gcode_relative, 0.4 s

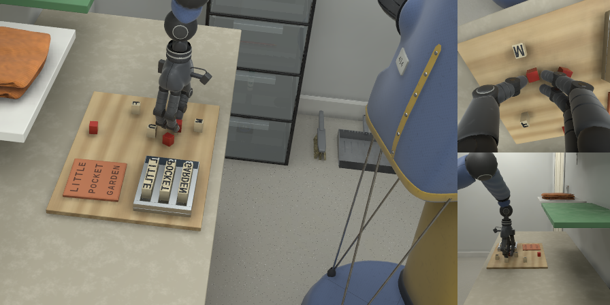R 665 -186 45, 1 0 -100, 59 81 1, 24, tips 0 -24 177, 15 23 178, -15 23 178. Base. Camera 955 1358 1148, -22 -76 -61, -97 21 9

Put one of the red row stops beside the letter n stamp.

G91 G1 X0.4 Y0.1 Z-0.7 A0.0 B0.0 C0.0 S13.4
M100 (thumb) 0.0 5.2 -0.9
M100 (index) 0.0 -6.6 -0.1
M100 (middle) 0.0 -4.2 -0.9
